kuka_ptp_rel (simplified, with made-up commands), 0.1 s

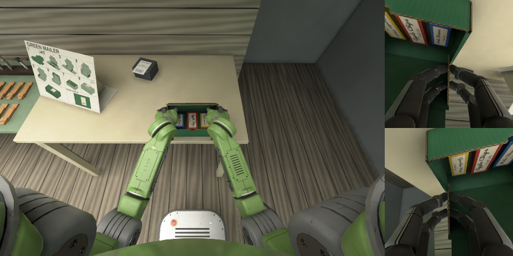R joints -19 -25 43 89 0 -70 -39, 573 -108 942, 78 -5 -63, 14 99 10, 0, tips 18 -7 146, 18 6 146, -18 6 146, -18 -7 146. L joints -19 -31 54 82 -2 -66 -39, 572 108 944, 78 4 -63, -14 98 -11, 0, tips 18 6 146, 18 -8 146, -18 -7 146, -18 6 145. Torso joints 758. Base. Head 0 59. Camera 95 0 1591, 52 0 -86, 0 -100 0

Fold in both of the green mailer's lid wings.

R: PTP_REL {A1 -0.02, A2 -0.62, A3 -4.71, A4 0.12, A5 -9.22, A6 11.09, A7 1.37}
L: PTP_REL {A1 -0.73, A2 0.11, A3 -5.18, A4 0.44, A5 -10.79, A6 9.27, A7 3.86}
